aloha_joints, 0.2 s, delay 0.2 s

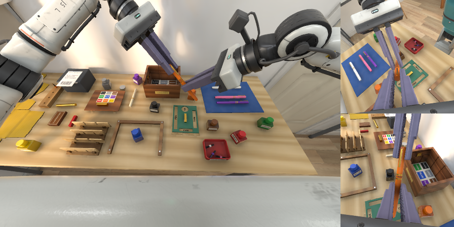R joints 87 57 -78 125 -88 54 4, 441 -58 181, 30 64 -71, 91 -42 0, 12. L joints 83 23 -59 75 -64 93 -70, 466 -4 232, -30 -65 -70, -83 54 -15, 13. Torso joints 296. Base. Head 0 56. Camera 141 0 453, 56 0 -83, 0 -100 0
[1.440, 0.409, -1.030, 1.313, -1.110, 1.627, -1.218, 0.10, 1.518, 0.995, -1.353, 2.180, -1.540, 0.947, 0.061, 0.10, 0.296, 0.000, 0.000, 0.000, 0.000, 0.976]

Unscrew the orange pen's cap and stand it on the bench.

[1.500, 0.443, -1.135, 1.317, -1.030, 1.570, -0.347, 0.00, 1.519, 0.994, -1.352, 2.180, -1.540, 0.948, 0.065, 0.00, 0.296, 0.000, 0.000, 0.000, -0.002, 0.976]
